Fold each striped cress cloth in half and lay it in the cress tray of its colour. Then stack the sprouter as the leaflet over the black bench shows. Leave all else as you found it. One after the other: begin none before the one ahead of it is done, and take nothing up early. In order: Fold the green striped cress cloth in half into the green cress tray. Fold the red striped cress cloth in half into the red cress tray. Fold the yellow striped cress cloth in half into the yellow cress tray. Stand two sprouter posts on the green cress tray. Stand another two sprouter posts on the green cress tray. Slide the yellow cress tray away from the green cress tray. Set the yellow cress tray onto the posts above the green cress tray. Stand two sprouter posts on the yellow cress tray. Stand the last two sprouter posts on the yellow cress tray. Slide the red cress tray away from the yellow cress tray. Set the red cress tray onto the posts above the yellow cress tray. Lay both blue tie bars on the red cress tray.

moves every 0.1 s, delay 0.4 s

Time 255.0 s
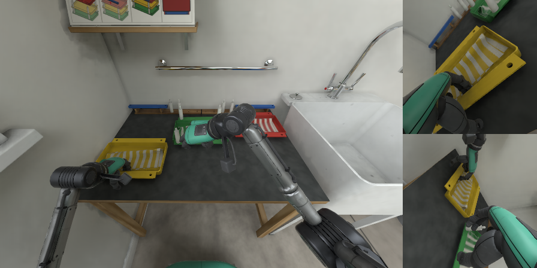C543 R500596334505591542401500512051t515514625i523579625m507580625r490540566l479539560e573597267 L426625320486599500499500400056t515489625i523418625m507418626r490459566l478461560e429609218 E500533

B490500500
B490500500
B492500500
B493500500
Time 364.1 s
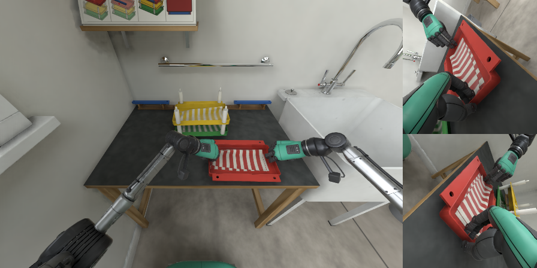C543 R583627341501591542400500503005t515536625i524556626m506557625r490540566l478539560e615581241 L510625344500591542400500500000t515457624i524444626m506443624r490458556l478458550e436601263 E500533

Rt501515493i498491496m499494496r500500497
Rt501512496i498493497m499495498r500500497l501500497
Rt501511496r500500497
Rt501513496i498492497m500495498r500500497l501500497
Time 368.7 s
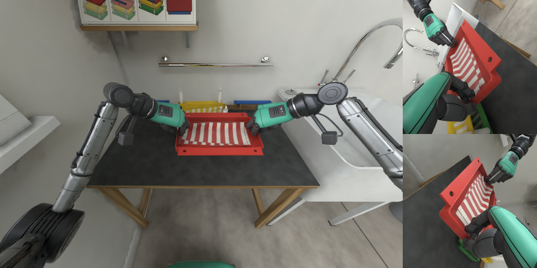C543 R553586343500590543400500500000t515540624i524553626m506553625r490543556l478542551e612575259 L480584343499590543400500497000t515457624i524444626m506443624r490458556l478458550e421591270 E500533

R485486501 L484486501
R485487501 L485487500
R487489501500499500500 L487489500
R490491501t501516494i497489496 L489491500
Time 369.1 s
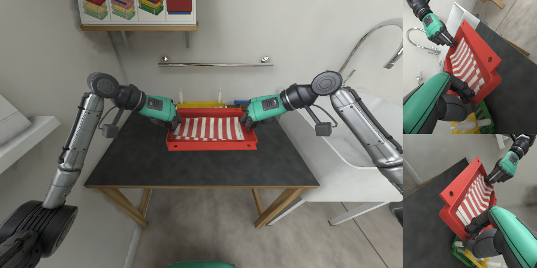C543 R546581344500590543400500499000t515540624i524553626m506553625r490543556l478542551e608574264 L474579343498590543400500496000t515457624i524444626m506443624r490458556l478458550e418588271 E500533

R494494500
hold
L499499499
hold
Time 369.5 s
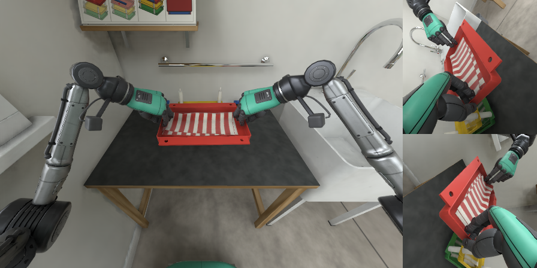C543 R540576345500591542400500498000t515540624i524553626m506553625r490543556l478542551e605573270 L468574344498590543400500495000t515457624i524444626m506443624r490458556l478458550e415586272 E500533

hold
hold
hold
hold
L500499500 B501500500
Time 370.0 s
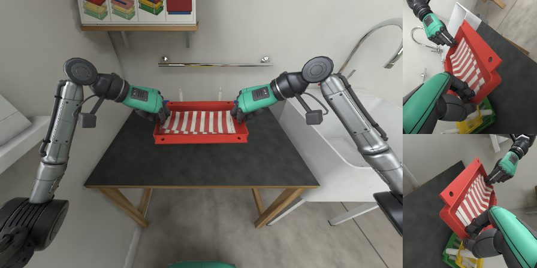C543 R539575345499591542400500498000t515540624i523553626m506553625r490543556l478542551e604573271 L466573344498590543400500495000t515457624i524444626m506443624r490458556l478458550e415585272 E500533

B503500500
B504500500
B505500500
B506500500
B508500500
B509500500
B510500500
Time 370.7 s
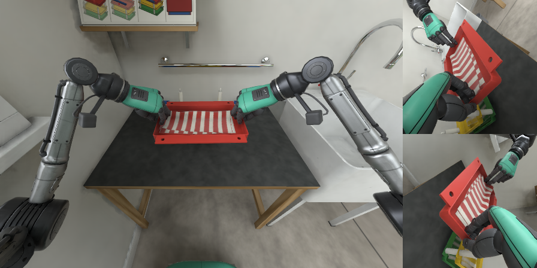C543 R539575345499591543400500498000t515540624i523553626m506553625r490543556l478542551e604573271 L466573344498590543400500495000t515457624i524444626m506443624r490458556l478458550e415585272 E500533

B510500500
B510500500
B511500500
B511500500
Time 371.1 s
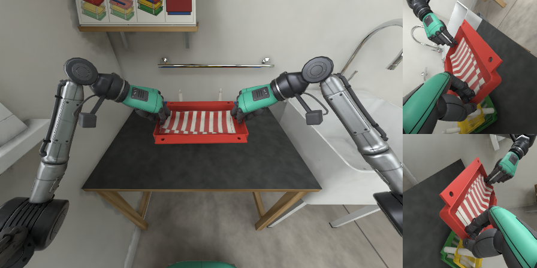C543 R539575345499591543400500498000t515540624i523553626m506553625r490543556l478542551e604573271 L466573344498590543400500495000t515457624i524444626m506443624r490458556l478458550e415585273 E500533

B511500500
Rt500515494i498488495m500495498 B511500501
B511500501
B510500500
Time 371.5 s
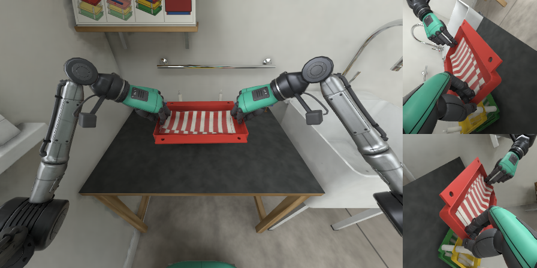C543 R539575345499591542400500498000t515540624i523553626m506553625r490543556l478542551e604573271 L466573344498590543400500495000t515457624i524444626m506443624r490458556l478458550e415585273 E500533

B510500500
B509500500
B508500500
B506500500
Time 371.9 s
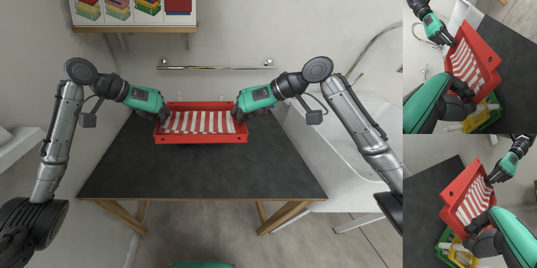C543 R539575345499591542400500498000t515540624i524553626m506553625r490543556l478542551e604573271 L466573344498590543400500495000t515457624i524444626m506443624r490458556l478458550e415585272 E500533

B505500500
B504500500
hold
B502500500
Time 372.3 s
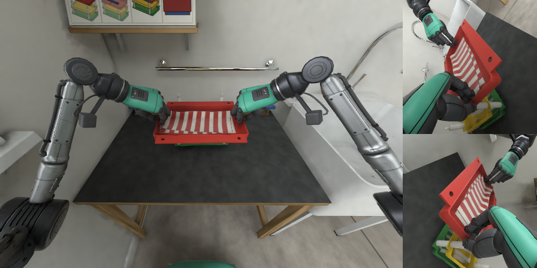C543 R538575345499591542400500498000t515540624i525553626m506553625r490543556l478542551e604573270 L466573344498590543400500495000t515457624i524444626m506443624r490458556l478458550e415585272 E500533

hold
B502500500
B502500500
B504500500
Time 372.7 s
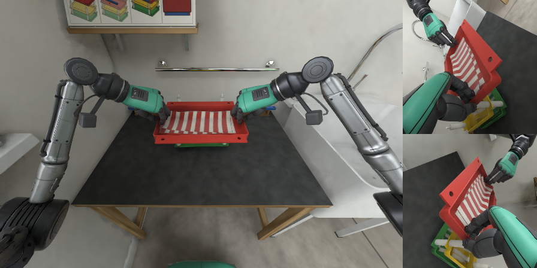C543 R538575345499591542400500498000t515540624i525553626m506553625r490543556l478542551e604573271 L466573344498590543400500495000t515457624i524444626m506443624r490458556l478458550e415585272 E500533

B505500500
B507500500
B508500500
B509500500
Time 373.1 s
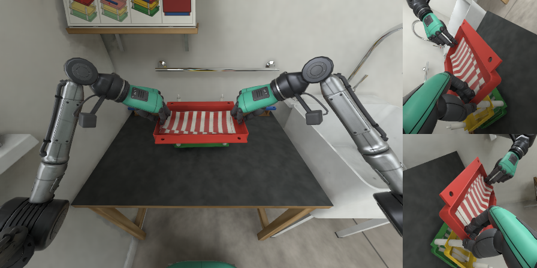C543 R539575345499591543400500498000t515540624i525553626m506553625r490543556l478542551e604573271 L466573344498590543400500495000t515457624i524444626m506443624r490458556l478458550e415585273 E500533

B509500500
B510500500
Rt501516494i496488494 B511500501
B512500501
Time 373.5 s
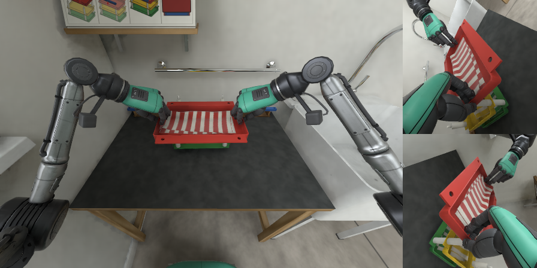C543 R539575345499591543400500498000t515540624i525553626m506553625r490543556l478542551e604573271 L466573344498590543400500495000t515457624i524444626m506443624r490458556l478458550e415585272 E500533

B511500500
B511499500
B511499500
B511500500
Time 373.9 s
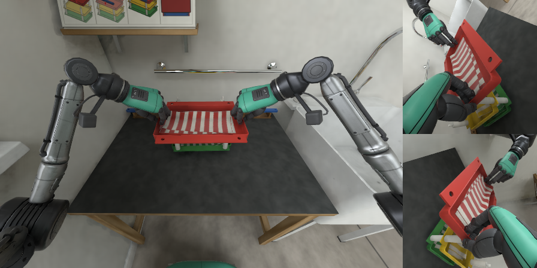C543 R539575345499590543400500498000t515540624i524553626m506553625r490543556l478542551e604573271 L466573344498590543400500495000t515457624i524444626m506443624r490458556l478458550e415585273 E500533

B510501500
B510500500
B509500500
B508500500
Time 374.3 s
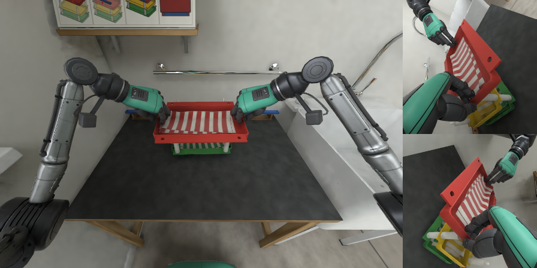C543 R539575345499590543400500498000t515540624i524553625m506553625r490543556l478542551e604573271 L466573344498590543400500495000t515457624i524444626m506443624r490458556l478458550e415585273 E500533

B506500500
B505500500
B504500500
B503500500
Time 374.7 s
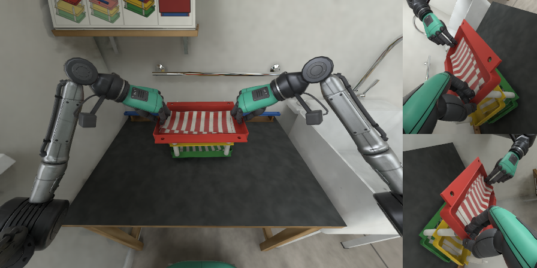C543 R539575345499591542400500498000t515540624i524553625m506553625r490543556l478542551e604573271 L466573344498590543400500495000t515457624i524444626m506443624r490458556l478458550e415585272 E500533

hold
B501500500
B502500500
B503500500
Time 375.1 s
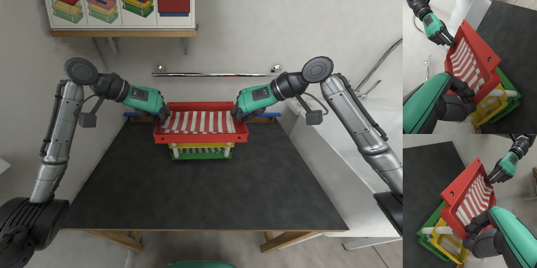C543 R539575345499591542400500498000t515540624i524553625m506553625r490543556l478542551e604573271 L466573344498590543400500495000t515457624i524444626m506443624r490458556l478458550e415585272 E500533

B504500500
B505500500
B507500500
B508500500
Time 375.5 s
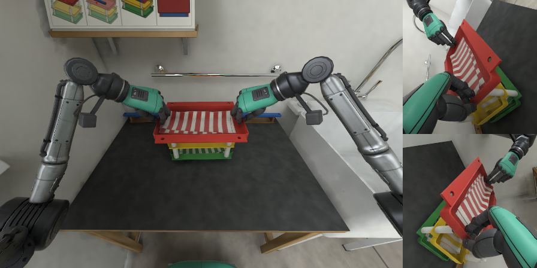C543 R539575345499590543400500498000t515540624i524553625m506553625r490543556l478542551e604573271 L466573344498590543400500495000t515457624i524444626m506443624r490458556l478458550e415585273 E500533

B509500501
B509500501
B510500500
B511500500
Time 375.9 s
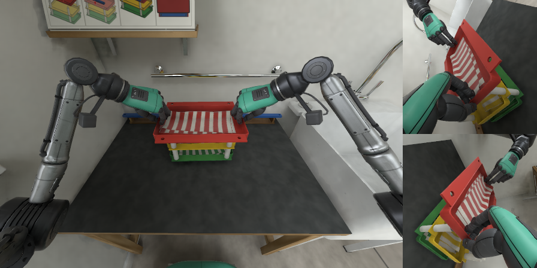C543 R539575345499590543400500498000t515540624i524553625m506553625r490543556l478542551e604573271 L466573344498590543400500495000t515457624i524444626m506443624r490458556l478458550e415585273 E500533

B512500500
B511500500
B511500500
B511500500
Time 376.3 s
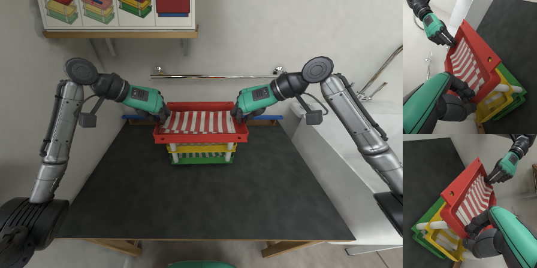C543 R539575345499591542400500498000t515540624i524553625m506553625r490543556l478542551e604573271 L466573344498590543400500495000t515457624i524444626m506443624r490458556l478458550e415585272 E500533

B511500500
B510500500
B509500500
B508500500
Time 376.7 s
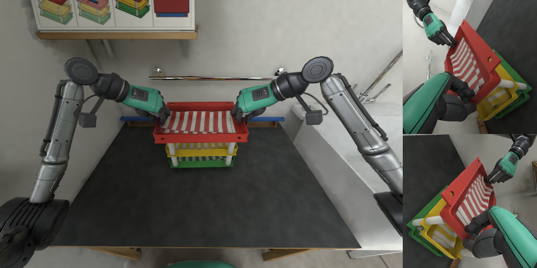C543 R539575345499591542400500498000t515540624i524553625m506553625r490543556l478542551e604573270 L466573344498590543400500495000t515457624i524444626m506443624r490458556l478458550e415585272 E500533

B507500500
B506499500
B504500500
B503500500
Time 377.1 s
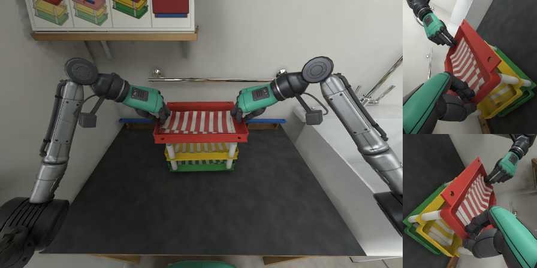C543 R539575345499591542400500498000t515540624i524553625m506553625r490543556l478542551e604573271 L466573344498590543400500495000t515457624i524444626m506443624r490458556l478458550e415585272 E500533

hold
B501500500
B503500500
B506500500
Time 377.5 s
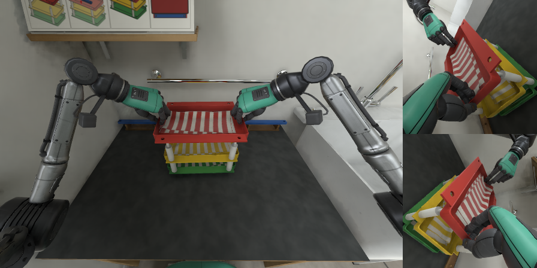C543 R538575345499591542400500498000t515540624i524553625m506553625r490543556l478542551e604573271 L466573344498590543400500495000t515457624i524444626m506443624r490458556l478458550e415585272 E500533

B508500501
B509500501
B509500500
B507500500
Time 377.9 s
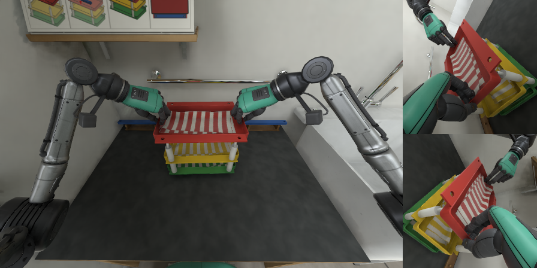C543 R539575345499590543400500498000t515540624i524553625m506553625r490543556l478542551e604573271 L466573344498590543400500495000t515457624i524444626m506443624r490458556l478458550e415585273 E500533

B504500500
hold
hold
hold
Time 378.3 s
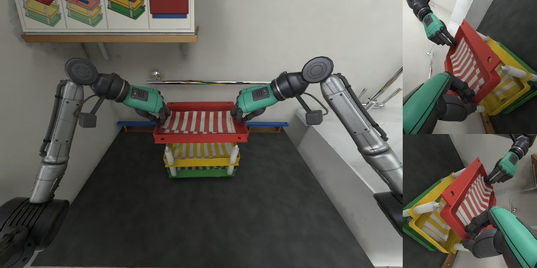C543 R539575345499591542400500498000t515540624i524553625m506553625r490543556l478542551e604573271 L466573344498590543400500495000t515457624i524444626m506443624r490458556l478458550e415585272 E500533

hold
hold
R500502500 L500502500
R500504500 L500504500
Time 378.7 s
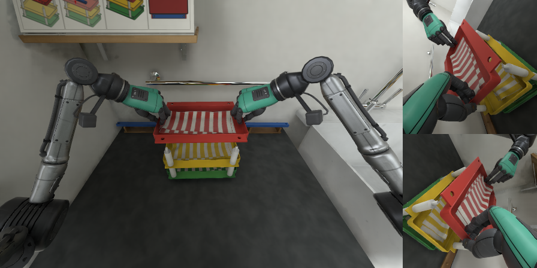C543 R539575345499591542400500498000t515540624i524553625m506553625r490543556l478542551e604573271 L466573344498590543400500495000t515457624i524444626m506443624r490458556l478458550e415585272 E500533

R500507501 L500507500
R501508502 L501508501
R501509502 L501509501
R501509502500499500500 L501509501500499500500
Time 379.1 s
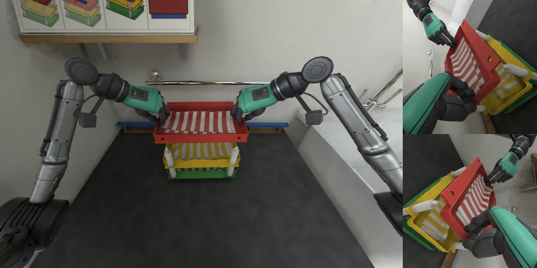C543 R539575345499591543400500498000t515540624i524553625m506553625r490543556l478542551e604573271 L466573344498590543400500495000t515457624i524444626m506443624r490458556l478458550e415585272 E500533

R501509501 L500509500
R500509501 L500509500
R500508501 L500508501
R500506501 L500506501
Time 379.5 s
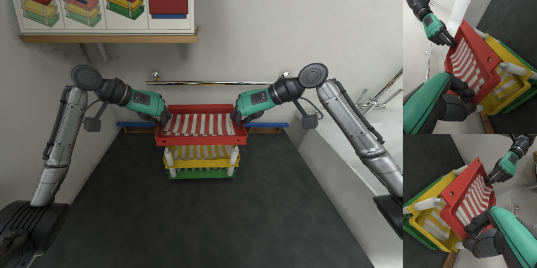C543 R539578346499591542400500498000t515540624i524553625m506553625r490543556l478542551e604574270 L466577344498590543400500495000t515457624i524444626m506443624r490458556l478458550e415587271 E500533

hold
R501500500
L500499499
hold
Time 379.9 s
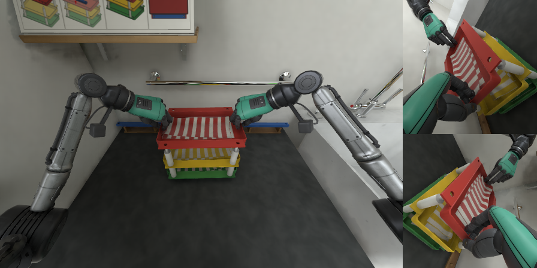C543 R539582347499591542400500497000t515540624i524553625m506553625r490543556l478542551e604575269 L467581345497591542400500494000t515457624i524444626m506443624r490458556l478458550e414588269 E500533

hold
R500500499 L500500500
R500502499 L500502499
R500503499499500500500 L500503499
R500503499 L499503499
R499503500 L499503500499500500500
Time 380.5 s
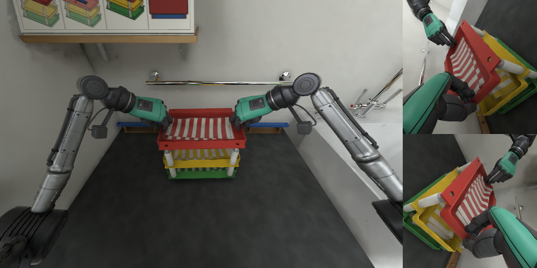C543 R539583347499591542400500497000t515540624i524553625m506553625r490543556l478542551e604576268 L467581345497590543400500494000t515457624i524444626m506443624r490458556l478458550e414588269 E500533

R500504500 L499504499
R500504499 L500503499
L500502499
R500500499
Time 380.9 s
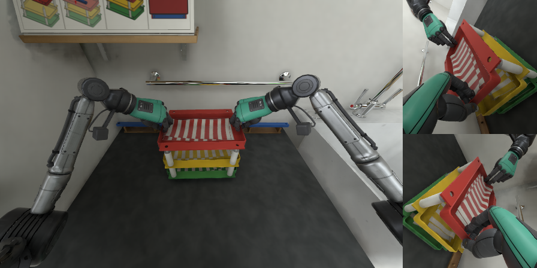C543 R539585347499591542400500497000t515540624i524553625m506553625r490543556l478542551e604576268 L467583345497590543400500494000t515457624i524444626m506443624r490458556l478458550e414589268 E500533

L500500500
hold
hold
L500499499
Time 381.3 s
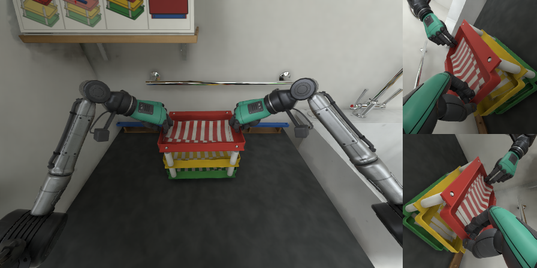C543 R539586347499591542400500497000t515540624i524553625m506553625r490543556l478542551e604577267 L467584345498591542400500494000t515457624i524444626m506443624r490458556l478458550e414589267 E500533

R500500500 L500500499
R500502500 L500502499
R500504499 L500503499
R500504499 L500505499
R500504499 L500505499
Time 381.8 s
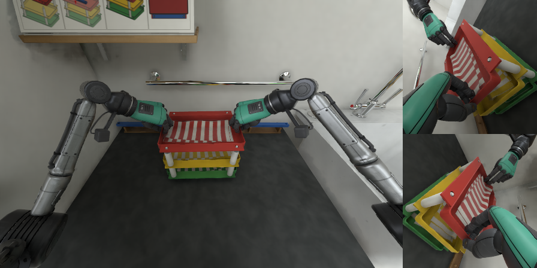C543 R539587347499591542400500497000t515540624i524553625m506553625r490543556l478542551e604577267 L467585345498591542400500494000t515457624i524444626m506443624r490458556l478458550e414589267 E500533

R500504499 L500504500
R500503499 L500502500
hold
hold
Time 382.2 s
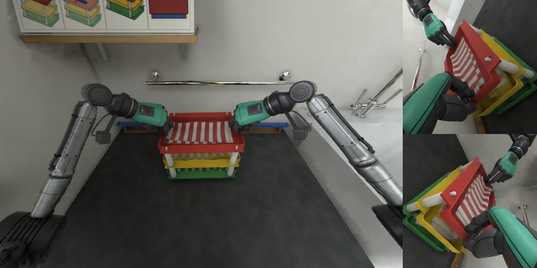C543 R539588347499591542400500497000t515540624i524553625m506553625r490543556l478542551e604577267 L467587345498591542400500494000t515457624i524444626m506443624r490458556l478458550e414590266 E500533

hold
Rt501508497i499494498m500497499 Lt501486494i498508497m500505498r500499500l500500501
Rt501500500i500499500m500499500 Lt501496497i499502498m500501499r500501504l501501503
R500499500t500499500i500501500m500501500 Lt500507500i500496500m500497501r500502508l501503507
Rt500499500i499502500m500502500 Lt500511501i500494500m500495501r500501506l501502507
Rt500498500i500502500m500503500 Lt500512501i500494500r500500503l500501505
Rt500498500i500503500m500503500 Lt500507500i500495500r500500502
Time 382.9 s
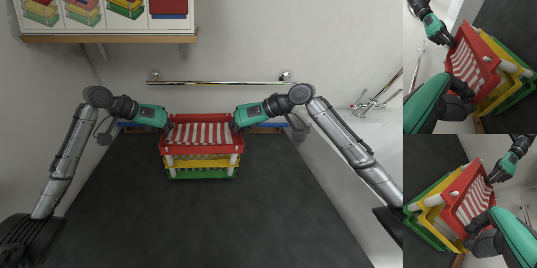C543 R539589347499591542400500497000t515540624i524553625m506553625r490543556l478542551e604578266 L467587345498591542400500494000t515457624i524444626m506443624r490458556l478458551e414590266 E500533

Rt500494500i500507500m500506500r500499504l500499503 Lt500502500r500500502l500500501
Rt500495500 Li500499501r500500502
Rr500498507l501498506 Lt500499500
Li500501500
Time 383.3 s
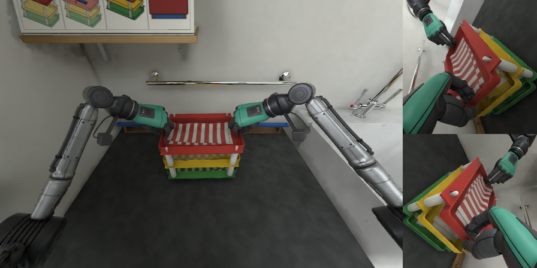C543 R539589347499591542400500497003t515537624i524555626m506556625r490543556l478542551e604578267 L467587345498591542400500494013t515467625i524439625m506439625r490459563l479461558e414591266 E500533

Rr500501503l500500503
Rr500500502l500500502
Rr500500502l500500502
Rr500499502
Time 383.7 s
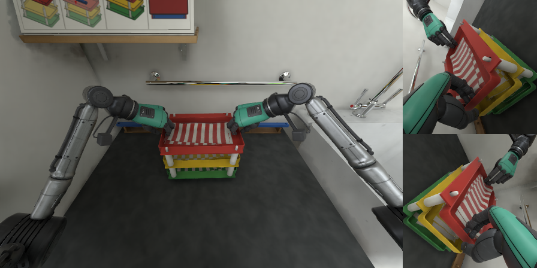C543 R539589347499591542400500497014t515532624i524562626m506561625r490541561l478540555e604578267 L467587345498591542400500494016t515469624i523437626m506438625r490459565l478461559e414590266 E500533

Li501500500
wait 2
R500495500 L500495500
R500490500 L500490500
R500485500 L500485500
R500484499 L500484500i499500500
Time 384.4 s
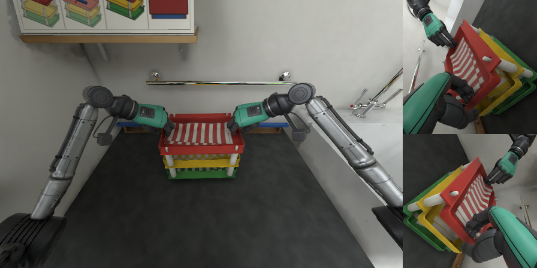C543 R539589347499591542400500497015t515532624i524562626m506561625r490541566l478539559e604578267 L467587345498591542400500494015t515468624i524438625m506438625r490459565l478461559e414590266 E500533

R500485500 L500485500
R500488500 L500487500
R500492500 L500492500
hold
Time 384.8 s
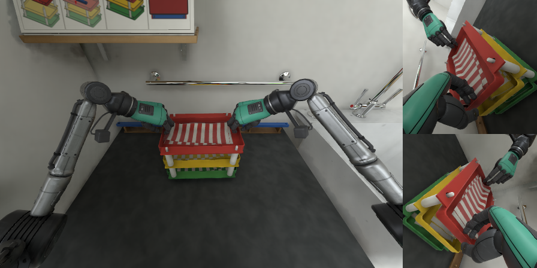C543 R539586347499591542400500497015t515532624i524562626m506561625r490541566l478539559e604577268 L467584345497591542400500494015t515468624i524438625m506438625r490459565l478461559e414589267 E500533

hold
hold
R503500500500503501500t500495500i500505500m500506500 L498499501500497499500t500506500i500494500m500494500
R506499501499506502500t500490500i500510500m500510500 L495498503499495498500t500510500i500490500m500490500
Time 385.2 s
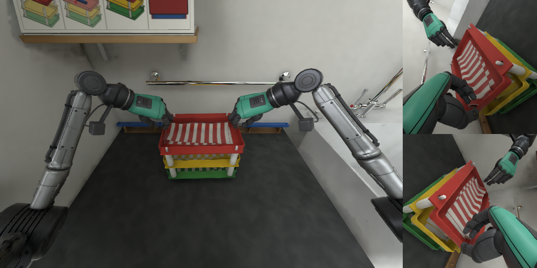C543 R539581347499591542400500497015t515532624i524562626m506561625r490541566l478539559e603575270 L467579345497591542400500494015t515468624i523438625m506438625r490459565l478461559e414587270 E500533

R509498503499508502500 L493498504499492498500
R510497504498509502500 L491498505499491498500
R511498504498511503500 L490499506498490497500
R512498504498512503500 L489498507498490497500
R512498505498512503500 L490498508499489497500
